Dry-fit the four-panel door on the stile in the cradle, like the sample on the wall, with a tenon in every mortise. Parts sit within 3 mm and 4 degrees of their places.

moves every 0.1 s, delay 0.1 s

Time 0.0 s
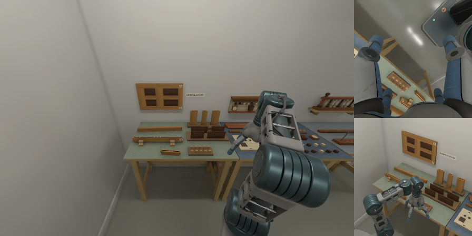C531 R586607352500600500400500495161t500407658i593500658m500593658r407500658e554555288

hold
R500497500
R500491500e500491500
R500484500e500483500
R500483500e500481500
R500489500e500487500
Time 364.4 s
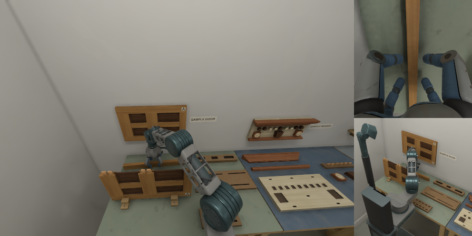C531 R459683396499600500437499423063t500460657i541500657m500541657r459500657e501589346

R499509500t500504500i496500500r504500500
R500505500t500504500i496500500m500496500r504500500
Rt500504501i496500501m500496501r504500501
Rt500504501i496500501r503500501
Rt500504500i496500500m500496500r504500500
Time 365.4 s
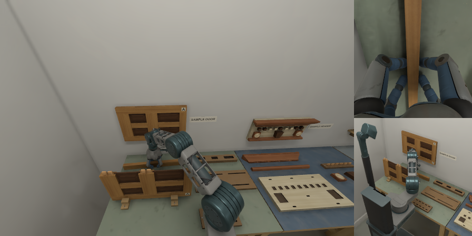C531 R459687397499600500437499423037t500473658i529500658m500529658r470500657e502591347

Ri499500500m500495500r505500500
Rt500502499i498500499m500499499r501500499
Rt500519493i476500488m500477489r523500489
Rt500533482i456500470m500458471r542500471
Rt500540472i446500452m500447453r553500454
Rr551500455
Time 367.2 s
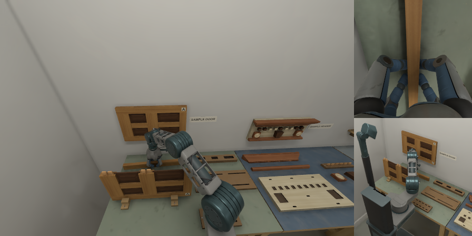C531 R459684396499600500437499423028t500477656i524500657m500524657r477500656e502590346

R500469494501505500500
R501459489500509500500
R501451486500512500500
R501448485500513499500
R500447485499514499500
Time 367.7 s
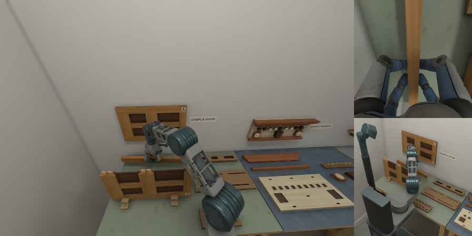C531 R459664391499600501425500434028t500477656i524500657m500524657r477500656e506578339

R500447484499514500500
R501446485500513500500
R502446485500513499500
R501446484499514499500
R500447485499514500500
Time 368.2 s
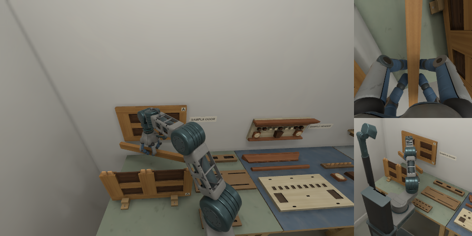C531 R460635383500600500410500455028t500477656i524500657m500524657r477500656e510567330

R501447485500513500500
R501448484500514499500
R501453478499516499500
R502460474499518500500
R502472475500524500500
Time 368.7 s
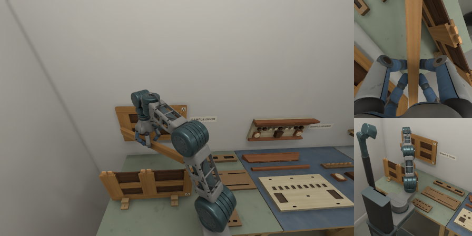C531 R460608371499600500401499487028t500477656i524500657m500524657r477500656e510562323

R502484478500529499500
R502492480500531499500
R502495478500532500500
R503496475500533500500
R503498474499532500500
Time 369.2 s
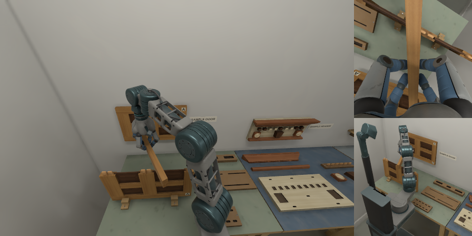C531 R461605359500600500411500545028t500477656i524500657m500524657r477500656e514557314

R502499475499532500500t500536475m501449453e512496486
R502499475500532500500m501449453e512497487
R503499477500532500500i448500452m501449453e510496486
R502499480500532500500m501449453
R501499486500532500500m501449453
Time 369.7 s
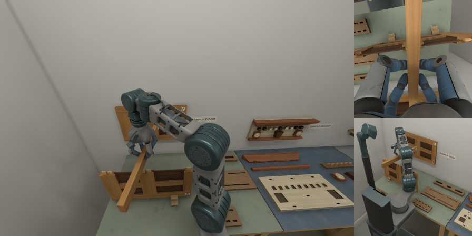C531 R462605347500600500446500584028t500477656i524500657m500524656r477500656e520555307

R502499493500532500500m501449453
R501499496499532500500m501449453
R500498496499532500500m501449453
R500499496500532500500m502449453
R501500496500532499500m502449453
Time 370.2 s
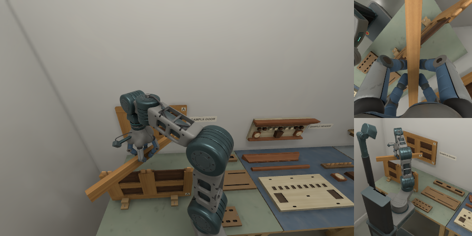C531 R463605344500600500504500600028t500477656i524500657m500524656r477500656e520554303

R500500497500531500500m502449453
R500502497500531500500m502449453
R501513495501531500500m502449453
R501524495501528500500m502449453
R500525495500520500500m502449453
